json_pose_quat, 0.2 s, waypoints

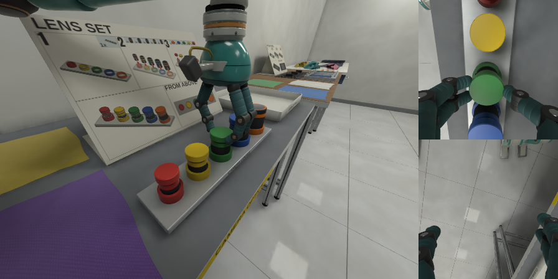R 412 -295 254, 1 0 -100, 0 100 0, 126, tips 0 -75 146, 12 74 147, -12 74 147. L 433 95 75, 1 -1 -100, 38 93 -1, 38, tips 0 27 144, 12 -29 146, -12 -28 146. Base. Head 20 32. Camera 189 31 209, 80 29 -53, 34 -94 0
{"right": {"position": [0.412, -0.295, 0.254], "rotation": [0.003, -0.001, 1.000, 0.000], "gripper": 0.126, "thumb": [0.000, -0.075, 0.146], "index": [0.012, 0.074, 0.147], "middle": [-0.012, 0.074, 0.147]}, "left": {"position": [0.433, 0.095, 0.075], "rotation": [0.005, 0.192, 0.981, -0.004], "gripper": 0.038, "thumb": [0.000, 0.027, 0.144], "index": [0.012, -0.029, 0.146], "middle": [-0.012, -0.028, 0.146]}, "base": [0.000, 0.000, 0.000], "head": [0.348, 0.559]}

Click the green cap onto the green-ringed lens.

{"right": {"position": [0.412, -0.295, 0.255]}, "left": {"rotation": [0.003, 0.192, 0.981, -0.001], "gripper": 0.024, "thumb": [0.000, 0.007, 0.138], "index": [0.012, -0.013, 0.142], "middle": [-0.012, -0.013, 0.142]}, "head": [0.346, 0.558]}
